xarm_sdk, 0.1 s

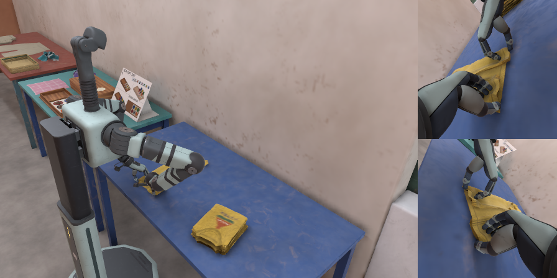R 262 -109 15, 2 12 -99, 73 68 9, 27, tips 12 19 104, 18 59 105, 3 59 105, -11 60 102. L 260 15 15, 0 -11 -99, -77 64 -7, 28, tips 12 -19 104, 18 -60 105, 3 -59 105, -10 -60 102. Base. Camera -481 -1304 1151, 59 63 -51, 74 -68 2
right.set_servo_cartesian([262.2, -109.5, 14.7, 174.6, -4.2, 133.1])
right.set_gripper_position(290)
right.move_thumb(12.4, 19.1, 104.3)
right.move_index(17.7, 59.2, 105.3)
right.move_middle(3.3, 59.2, 105.1)
right.move_ring(-10.6, 60.3, 101.8)
left.set_servo_cartesian([259.8, 14.9, 15.0, -175.7, -5.0, -130.1])
left.set_gripper_position(291)
left.move_thumb(12.4, -19.3, 104.5)
left.move_index(17.6, -59.8, 105.2)
left.move_middle(3.0, -59.1, 105.3)
left.move_ring(-10.5, -60.0, 102.1)
base.move(0.0, 0.0, 0.0)

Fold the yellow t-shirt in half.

right.set_servo_cartesian([261.9, -109.6, 14.1, 174.7, -4.3, 133.1])
right.set_gripper_position(283)
right.move_thumb(12.4, 20.0, 104.4)
right.move_index(17.7, 58.2, 105.3)
right.move_middle(3.3, 59.6, 105.3)
right.move_ring(-10.6, 60.4, 101.8)
left.set_servo_cartesian([260.0, 15.1, 12.5, -175.8, -4.9, -130.2])
left.set_gripper_position(288)
left.move_thumb(12.7, -19.4, 104.6)
left.move_index(17.6, -59.9, 105.2)
left.move_middle(3.0, -59.4, 105.5)
left.move_ring(-10.4, -59.0, 102.1)
